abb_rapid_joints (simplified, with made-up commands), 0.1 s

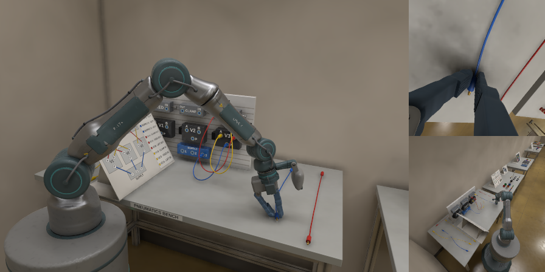R joints 52 41 93 -14 29 122, 422 -545 14, 10 -31 -95, 28 -90 32, 11. Torso joints 74. Base. Camera -523 -722 593, 85 43 -31, 46 -89 3
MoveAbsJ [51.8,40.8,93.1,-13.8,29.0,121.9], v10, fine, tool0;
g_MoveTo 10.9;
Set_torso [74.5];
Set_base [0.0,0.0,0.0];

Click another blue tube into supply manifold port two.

MoveAbsJ [52.5,36.7,94.3,-10.5,31.8,115.7], v200, fine, tool0;
g_MoveTo 7.4;
Set_base [0.1,0.1,0.0];
